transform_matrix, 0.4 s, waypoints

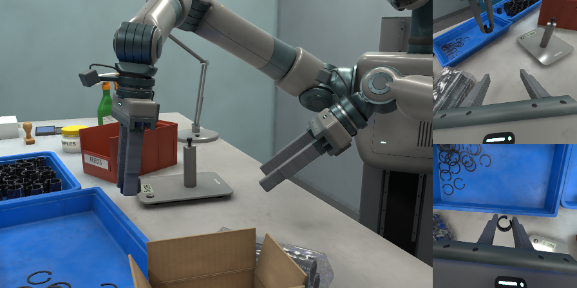R 637 -508 104, 9 -9 -99, -67 -74 0, 37. L 517 -270 114, 20 -74 -65, -97 -26 0, 80. Camera 1288 -74 379, -90 -35 -25, -36 93 0
right matrix: 0.732 -0.674 0.093 0.637 -0.669 -0.738 -0.089 -0.508 0.129 0.003 -0.992 0.104; gripper: 0.037
left matrix: 0.163 -0.967 0.196 0.517 -0.625 -0.255 -0.738 -0.270 0.763 -0.002 -0.646 0.114; gripper: 0.080

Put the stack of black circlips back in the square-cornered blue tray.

right matrix: 0.839 -0.530 0.120 0.713 -0.525 -0.848 -0.079 -0.593 0.143 0.003 -0.990 0.087; gripper: 0.029
left matrix: 0.167 -0.965 0.201 0.517 -0.621 -0.262 -0.739 -0.269 0.766 -0.001 -0.643 0.114
